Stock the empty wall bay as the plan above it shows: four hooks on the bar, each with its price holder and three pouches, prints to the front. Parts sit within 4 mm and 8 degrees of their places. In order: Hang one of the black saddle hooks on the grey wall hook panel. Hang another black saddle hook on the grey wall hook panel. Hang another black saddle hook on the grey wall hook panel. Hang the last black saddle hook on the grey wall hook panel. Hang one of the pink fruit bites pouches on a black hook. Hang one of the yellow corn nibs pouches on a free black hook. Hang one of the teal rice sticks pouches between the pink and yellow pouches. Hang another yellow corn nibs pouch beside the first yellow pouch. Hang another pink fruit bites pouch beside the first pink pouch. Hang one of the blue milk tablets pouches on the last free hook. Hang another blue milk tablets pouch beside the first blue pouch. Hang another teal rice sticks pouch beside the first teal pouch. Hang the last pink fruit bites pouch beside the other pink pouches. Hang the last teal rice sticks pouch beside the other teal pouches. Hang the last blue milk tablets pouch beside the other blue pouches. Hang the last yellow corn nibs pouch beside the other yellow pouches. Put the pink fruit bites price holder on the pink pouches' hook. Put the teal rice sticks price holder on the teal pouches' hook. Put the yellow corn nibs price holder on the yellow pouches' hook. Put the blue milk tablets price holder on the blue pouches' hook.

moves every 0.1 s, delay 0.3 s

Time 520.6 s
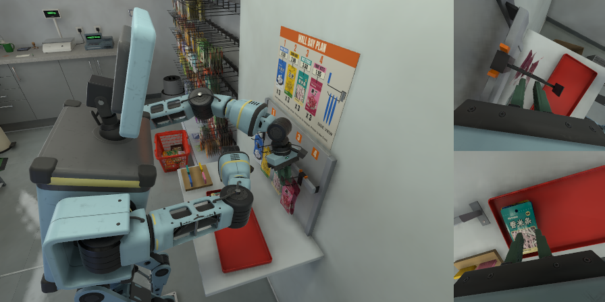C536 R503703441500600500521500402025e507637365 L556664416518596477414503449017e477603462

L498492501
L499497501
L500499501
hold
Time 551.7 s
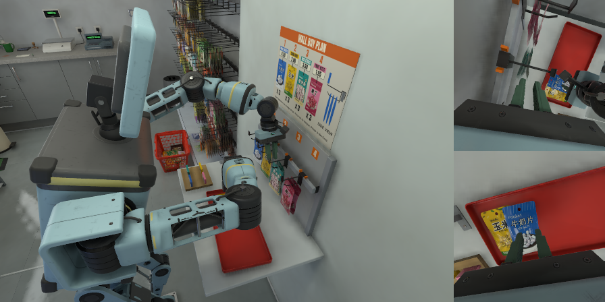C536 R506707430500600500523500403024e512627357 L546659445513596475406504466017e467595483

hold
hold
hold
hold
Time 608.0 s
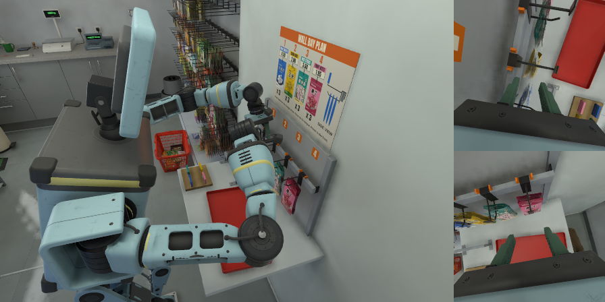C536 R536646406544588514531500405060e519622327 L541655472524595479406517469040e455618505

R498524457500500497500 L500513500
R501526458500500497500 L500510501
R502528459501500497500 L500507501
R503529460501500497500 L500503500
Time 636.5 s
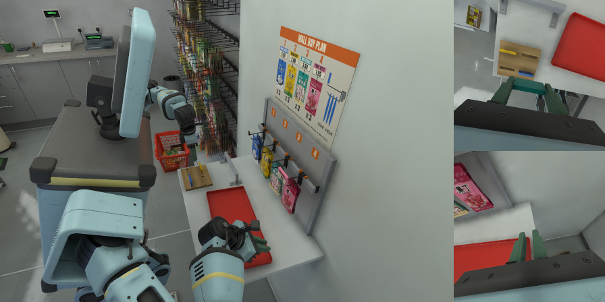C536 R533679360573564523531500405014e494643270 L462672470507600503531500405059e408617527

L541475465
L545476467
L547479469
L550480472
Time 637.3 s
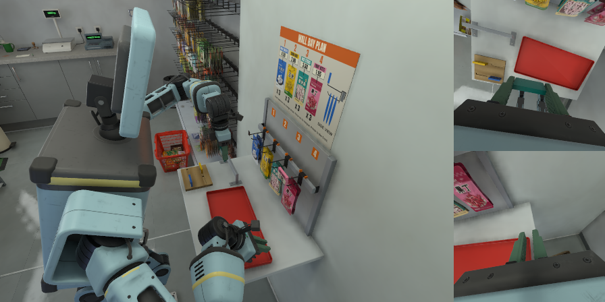C536 R533679360573564523531500405014e495642270 L499649441506600502531500405059e454602504

L557494494
L545498498
L531499500
L516500502
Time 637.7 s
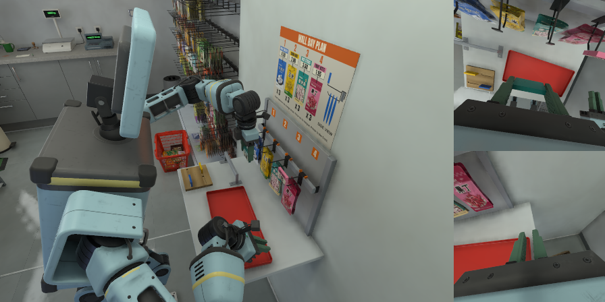C536 R533679360573564523531500405014e495642270 L523644434505600502531500405059e466599487

hold
hold
L500501501
hold
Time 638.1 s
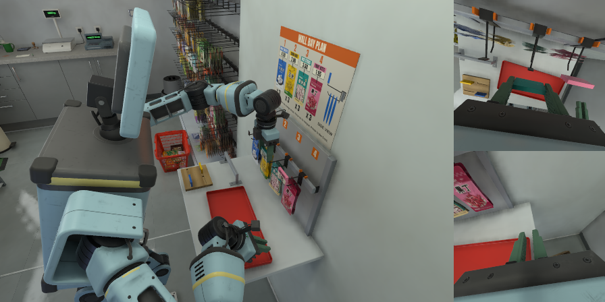C536 R533679360573564523531500405014e495642270 L537643433506600502531500405059e472600476

hold
L504501501501500499500
L508501502502500499500
L510503503502500499500
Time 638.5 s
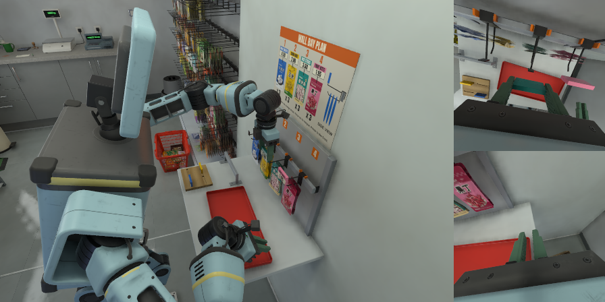C536 R533679360573564523531500405014e495642270 L537643433506600502531500405059e472600476

L511506503502500498500
L507508502
L503508501
L501508501
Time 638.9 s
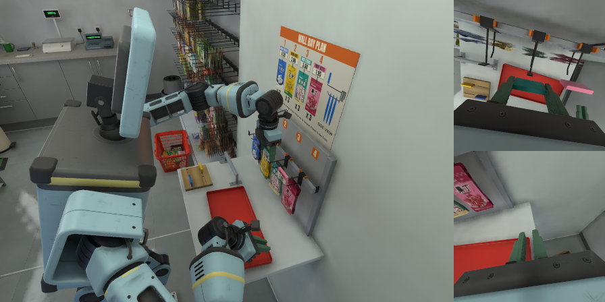C536 R533679360573564523531500405014e495642270 L540644434507600504531502405059e473601474

L501509501
L500507500e501500500
L500505500
hold
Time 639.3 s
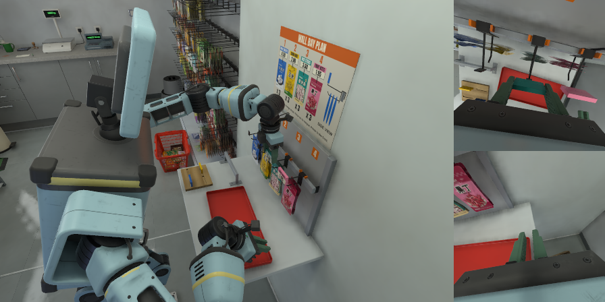C536 R533679360573564523531500405014e495642270 L542648434509599505531502405059e474603474

hold
hold
L500500500500500500513
hold
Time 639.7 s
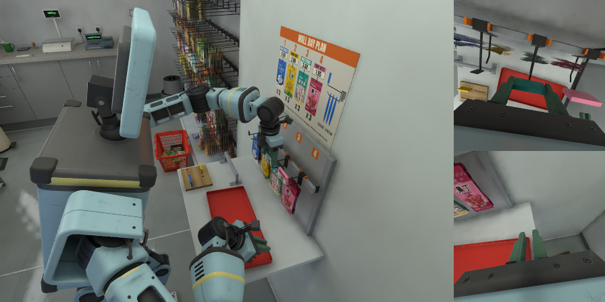C536 R533679360573564523531500405014e495642270 L542650434509599505531502405059e474603474

hold
hold
L497498499
L493493497
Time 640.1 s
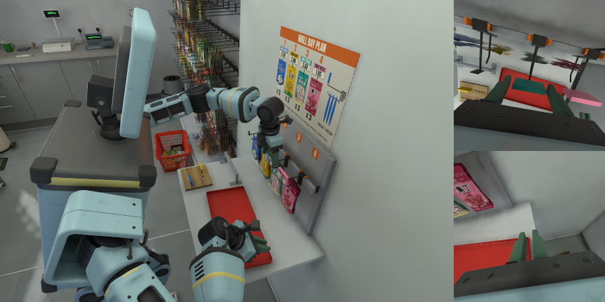C536 R533679360573564523531500405014e495642270 L542650434509599505531502405072e474603474

L485488495
L475484493
L467488497
L462496506501500499500e483494530
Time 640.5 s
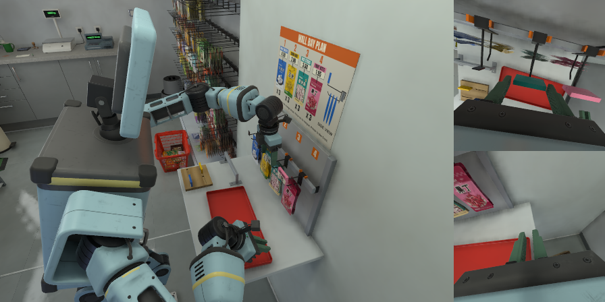C536 R533679360573564523531500405014e495642270 L540648434509599505531502405072e473602475

L462506520501500498496e477498539
L463512534501500497500e471505546
L464517541501500496500e465510549
L465521542500500496500e461511547
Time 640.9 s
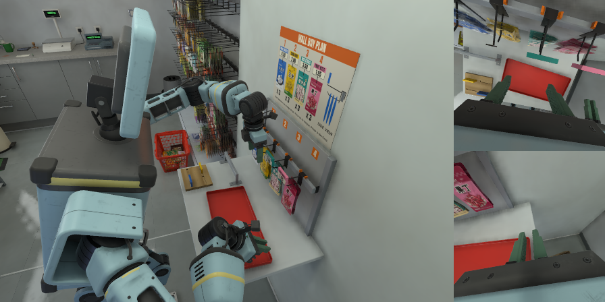C536 R533679360573564524531500405014e495642270 L526644434511599506531503405072e468599484

L465523541501500496500e460514542
L465527539501500496500e458517538
L466528537501500496500
L466530536501500496500
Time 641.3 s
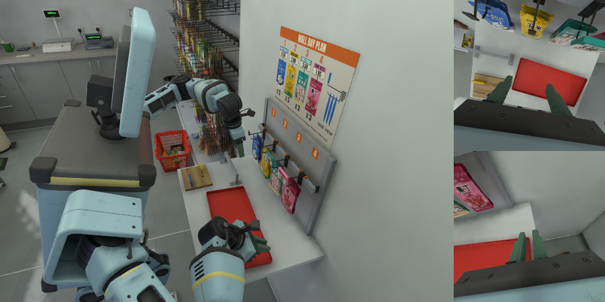C536 R533679360573564524531500405014e495642270 L510652451518598507531501405068e453602504

L466533534501500497500
L467534533501500497500
L467535532501500497500
L467536531501500496500
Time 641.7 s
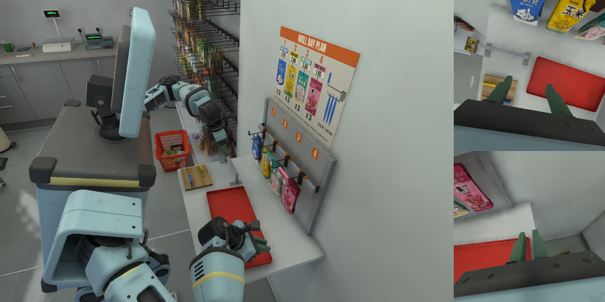C536 R533679360573564524531500405014e495642270 L495664467524597509531501405068e434610519

L467538530501500496500
L468539529501500496500
L469539528501500497500
L469539527501500497500
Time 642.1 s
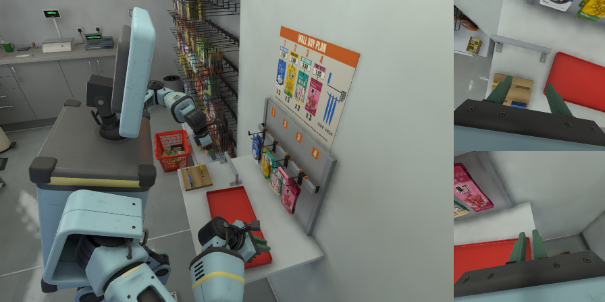C536 R533679360573564524531500405014e495642270 L482677479529595510531501405068e412619527

L473535523501500497500
L480526516
L489515509500500499500
L496506504
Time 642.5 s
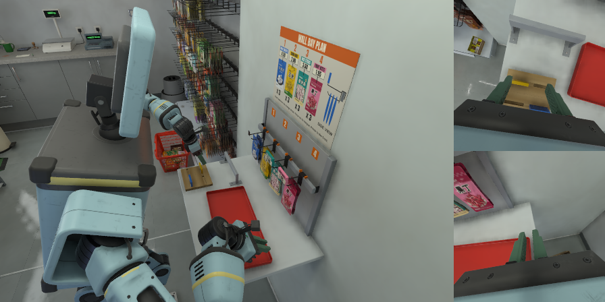C536 R533679360573564524531500405014e495642270 L468694491534594511531500405068e389624528

hold
hold
L501506501
L503513501
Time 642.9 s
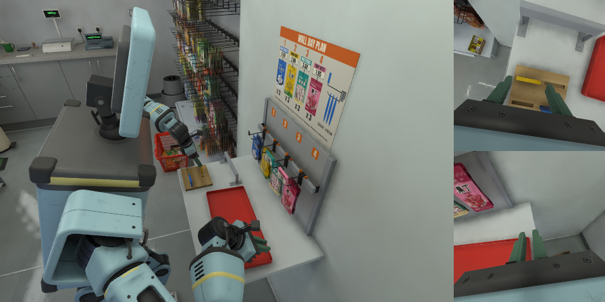C536 R533679360573564523531500405014e495642270 L462702495536593512531500405068e381624526

L504519501
R500500500 L505522501
L504520501
L502516500
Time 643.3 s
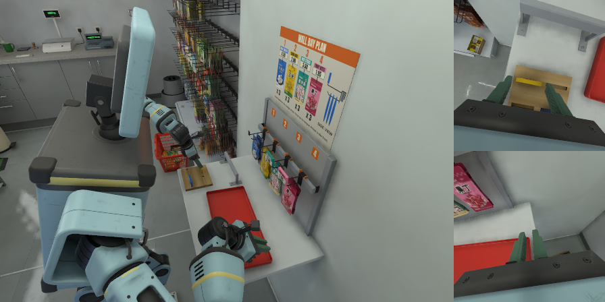C536 R533679360573564523531500405014e495642270 L463706496535593512531500405068e383625527

L501511500
L500508500500500500460
L500504500500500500460
L500501500500500500460
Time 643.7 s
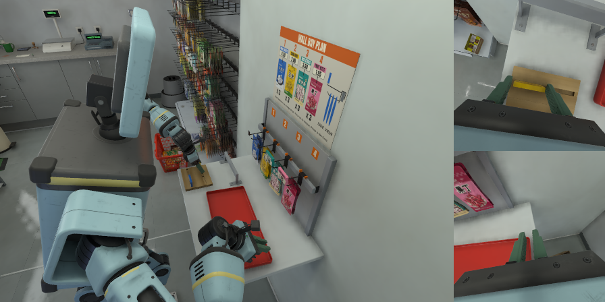C536 R533679360573564523531500405014e495642270 L465714496535593512531500405068e388627527

L500500500500500500490
L500500500500500500490
L500497500500500500490
L500492500
L501480500
L502469498
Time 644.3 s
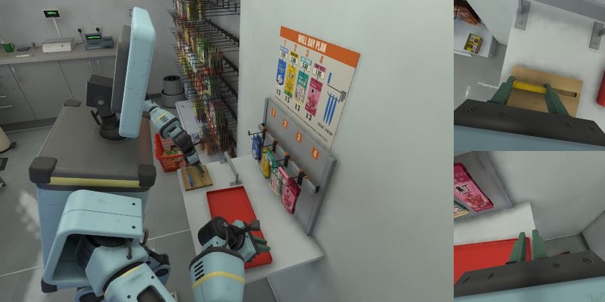C536 R533679360573564523531500405014e495642270 L465715496535593512531500405059e388628527

L504458495
L507450491
L511446485
L516447481e521490503
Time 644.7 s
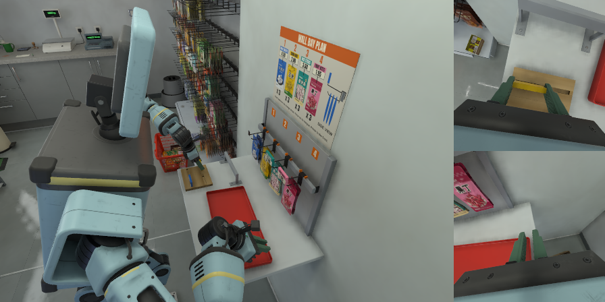C536 R533679360573564523531500405014e495642270 L465709496536593512531500405059e386626527

L521451477e534488503
L525453474e543485502
L528456471
L531458471
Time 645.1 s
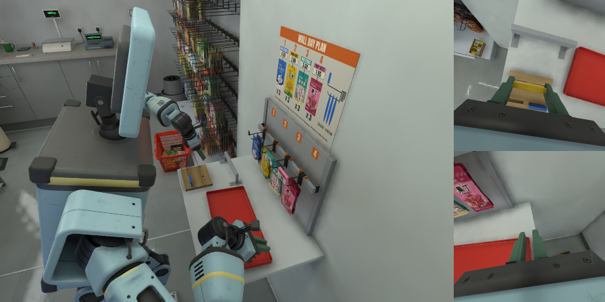C536 R533679360573564523531500405014e495642270 L468687491536593512531500405059e388622528

L535461471
L538465471
L541468472
L544470473
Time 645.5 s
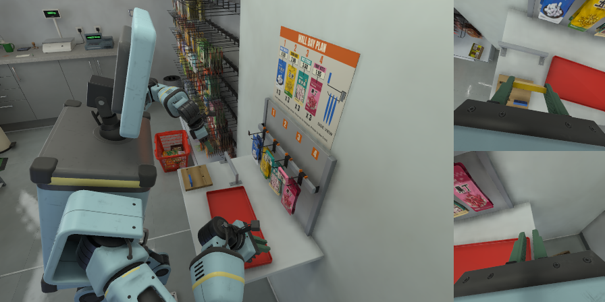C536 R533679360573564523531500405014e495642270 L481665478535593512531500405059e409615527

L547474476e546480474
L550479479
L553484485
L553489490500500499500
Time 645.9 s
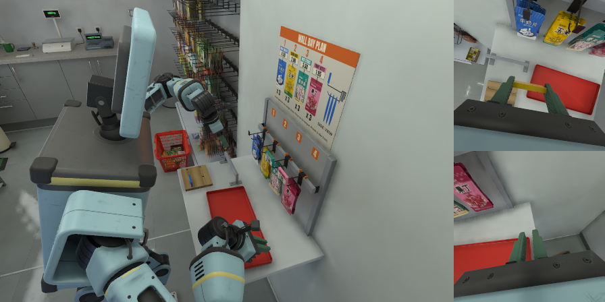C536 R533679360573564523531500405014e495642270 L499651466535593512531500405059e432607520

L543494495
L530497498
L515499501
hold
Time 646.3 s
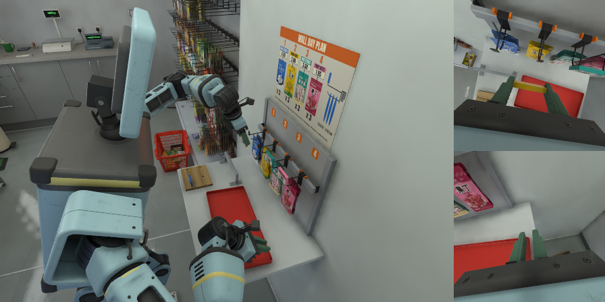C536 R533679360573564523531500405014e495642270 L519644460535593512531500405059e449602508

hold
hold
L504501501501500499500
L508502502
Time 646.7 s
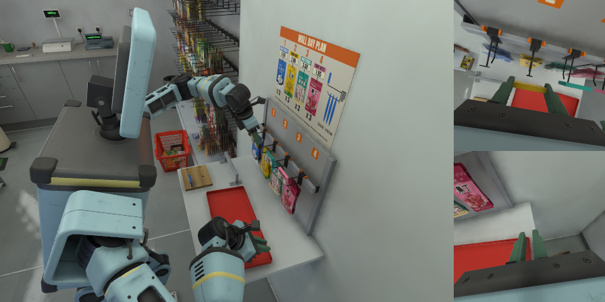C536 R533679360573564523531500405014e495642270 L530643459535593512531500405059e454602504

L511503503501500499500
L511505503501500499500
L507508502501500499500
L503509501
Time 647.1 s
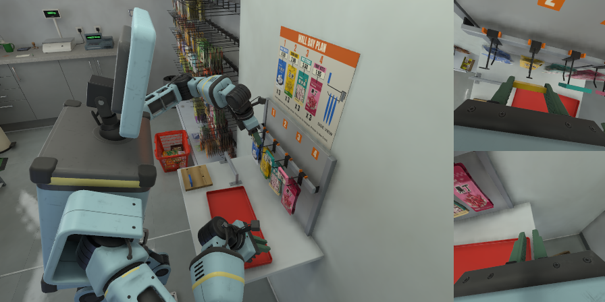C536 R533679360573564523531500405014e495642270 L531643459536592512531501405059e454602503

L501509500e500500500
L500508500
L501507500
L500505501
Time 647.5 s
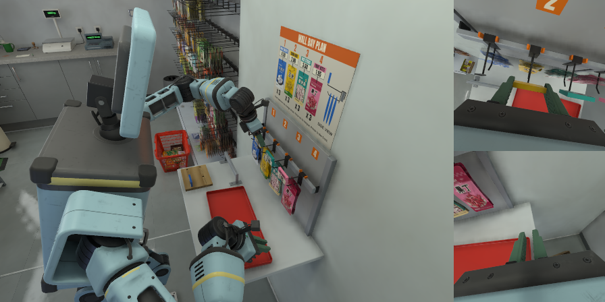C536 R533679360573564523531500405014e495642270 L534646460537592513531501405059e456604502

L500502501
hold
hold
L500501500500500500513
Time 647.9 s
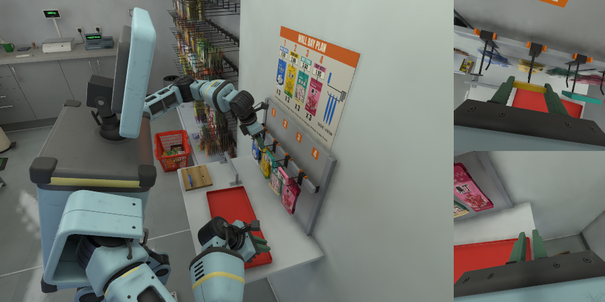C536 R533679360573564523531500405014e495642270 L534649460537592513531501405059e455604503

hold
hold
hold
L498497499
L493492497
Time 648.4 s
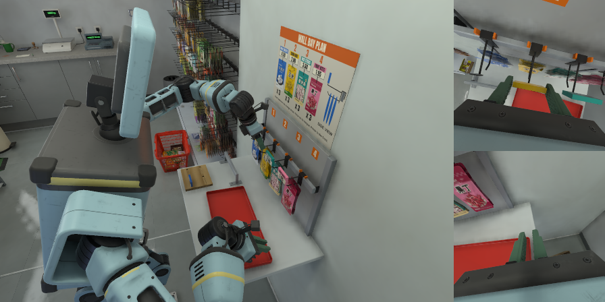C536 R533679360573564523531500405014e495642270 L534650460537592513531501405065e455604503

L484487495
L474484492
L471486491
L474493492
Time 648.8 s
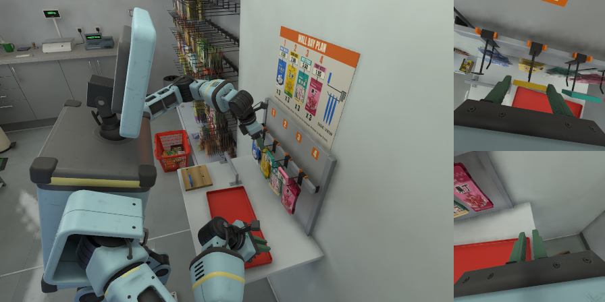C536 R533679360573564523531500405014e495642270 L533648460537592513531501405072e455604503

L483499494
L493500497
hold
L500500500
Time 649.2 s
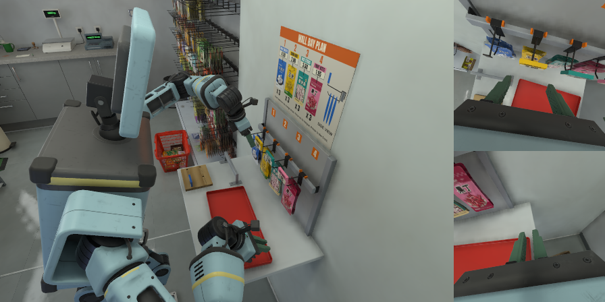C536 R533679360573564524531500405014e495642270 L523643457538592514531501405072e451601506

hold
B496500500
B484500501
B471500503
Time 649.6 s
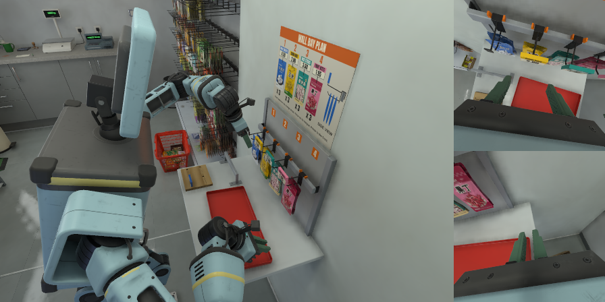C536 R533679360573564523531500405014e495642270 L520643456538592513531501405072e450601507

B466500504
B472500503
hold
hold
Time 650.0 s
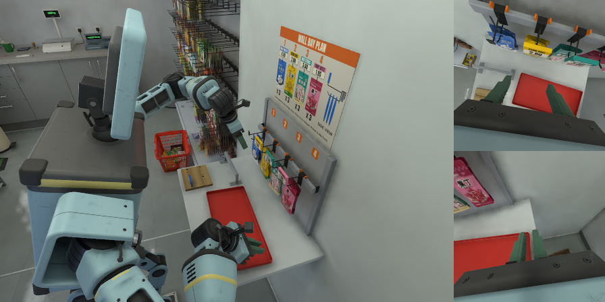C536 R526679359573564524531500405014e489642268 L513643454537592514532501405072e444601505

hold
hold
hold
hold
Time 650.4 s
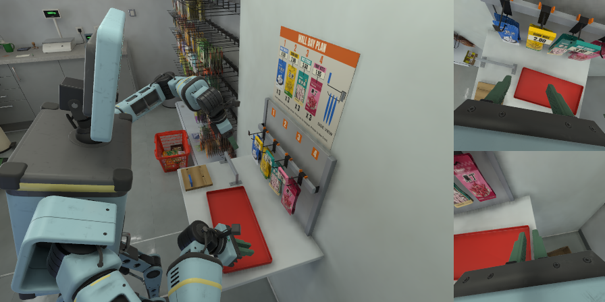C536 R520679357573564524531500405014e483642267 L507643453537592514532501405072e436601503

hold
hold
hold
hold
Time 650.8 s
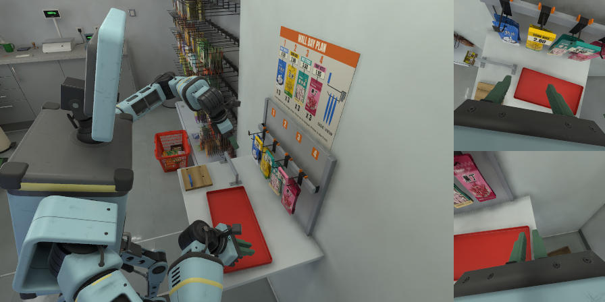C536 R520679357573564524532500405014e483642267 L507643453537592514532501405072e436601503

L491504504500500501496
L482510510
L471519516499500502500
L462526518498500503500
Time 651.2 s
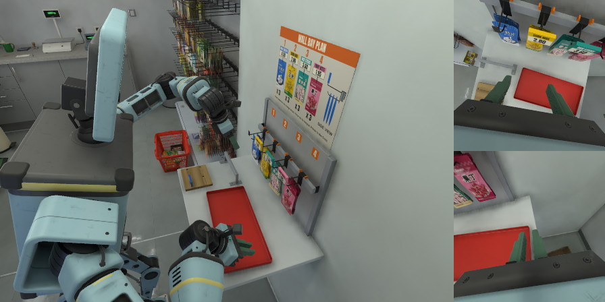C536 R520679357573564524531500405014e483642267 L507643453537592514532501405072e436601503

L459532518498500503500
L460537516499500503500
L462540514499500503500
L463542512499500503500e469517515
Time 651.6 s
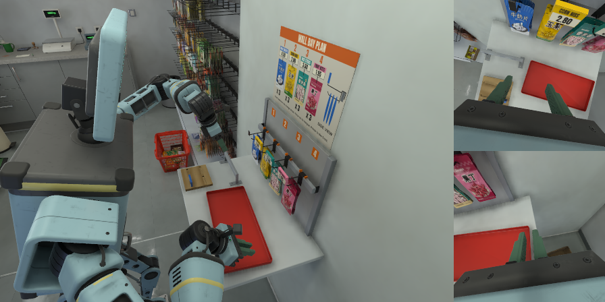C536 R520679358573564524532500405014e483642267 L493652459534593512532501405068e427605511

L464543511499501503500
L465544510499501503500
L466545510499500502500
L467545509499500502500
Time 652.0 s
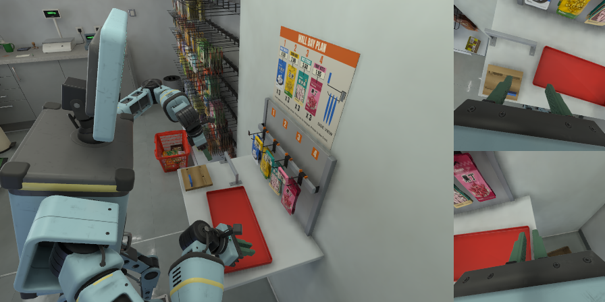C536 R520679357573564524532500405014e483642267 L476669465531595511532501405068e413614519

L468545508499500502500
L469543507
L476535505500500501500
L484524503500500501500
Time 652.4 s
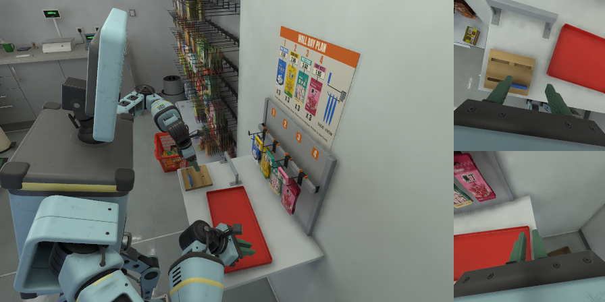C536 R520679358573564524532500405014e483642267 L462689469528596509531500405068e400623523

L492512501
hold
hold
hold
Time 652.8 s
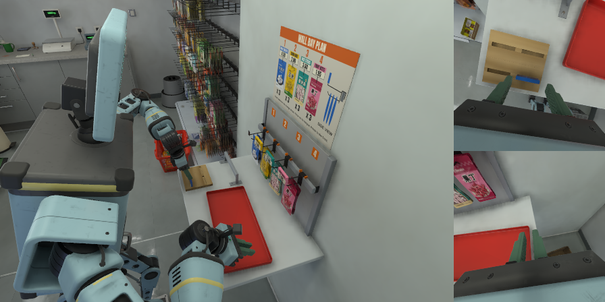C536 R520679357573564524532500405014e483642267 L452702471526596509531500405068e391628523

L501506501
L502513502
L503519502e507504499
L504522501
L503520501
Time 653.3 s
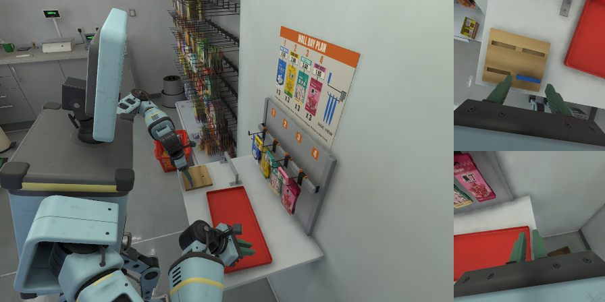C536 R520679357573564524531500405014e483642267 L452703471527596509531500405068e391629523

L501516500
L500511500
L500507500499500500460
L500504501500500500460
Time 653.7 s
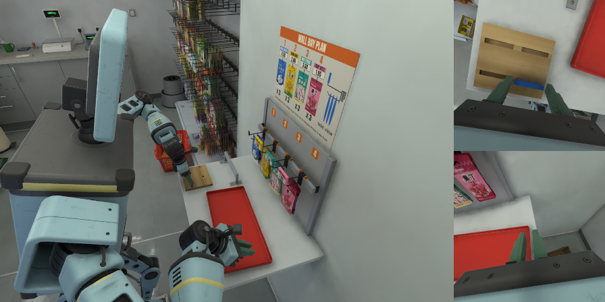C536 R520679357573564524532500405014e483643267 L454712471526596509531500405068e394632523

L500502500500500500460
L500501500500500500490
L500501500500500501490
L500498500500500501490
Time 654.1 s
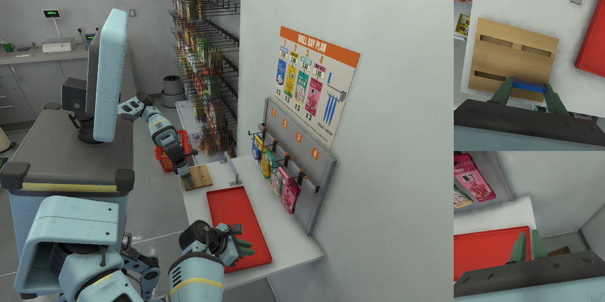C536 R520679357573564524532500405014e483642267 L454715471526596509531500405059e395633522

L500493500
L500481500
L501470500
L503457500
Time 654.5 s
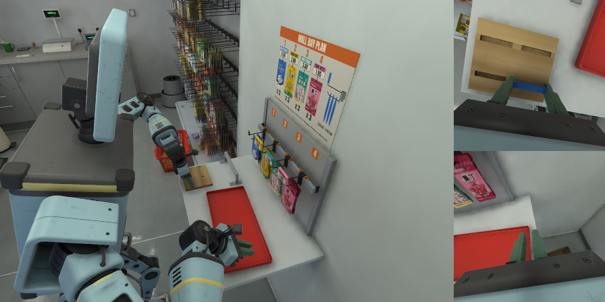C536 R520679357573564524531500405014e483643267 L454715471526596508531500405059e395633522

L505448500500500500500
L508444500
L512444500e505477500
L518445500
